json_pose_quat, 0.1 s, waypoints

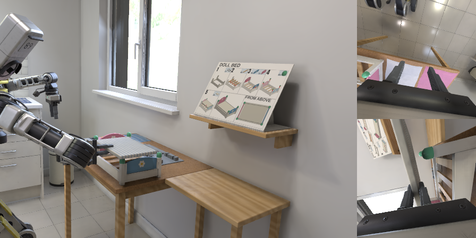R 476 -145 159, 100 0 0, 0 0 -100, 15. L 348 320 242, 9 0 -100, -1 100 0, 60. Base. Camera -65 -1362 547, 60 78 -18, 80 -60 6
{"right": {"position": [0.476, -0.145, 0.159], "rotation": [0.501, -0.501, 0.499, -0.499], "gripper": 0.015}, "left": {"position": [0.348, 0.320, 0.242], "rotation": [0.044, -0.006, 0.999, 0.000], "gripper": 0.060}, "base": [0.000, 0.000, 0.000]}

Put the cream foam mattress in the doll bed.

{"right": {"position": [0.477, -0.123, 0.159], "rotation": [0.499, -0.506, 0.495, -0.500], "gripper": 0.000}, "left": {"position": [0.347, 0.320, 0.242], "rotation": [0.045, -0.006, 0.999, 0.000]}, "base": [0.001, 0.000, 0.000]}
